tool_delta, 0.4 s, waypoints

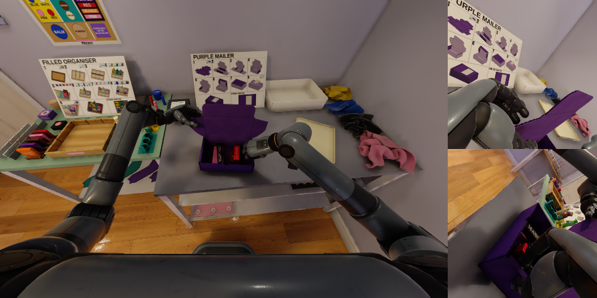R 121 529 361, 0 94 33, -100 0 2, 3, tips 17 36 123, 24 55 124, 6 55 124, -13 55 120. L -103 414 461, 89 30 -34, -36 0 -93, 34, tips 17 -22 124, 26 -72 125, 6 -72 124, -15 -72 121. Base. Head 0 53. Camera 591, 0 80 61, 100 0 0

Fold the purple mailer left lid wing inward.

R500500500500500500497t506536481i499480491m500486492r501494497 L487531465494483504501t500500500i500501500m500501500r500500500 B500500500
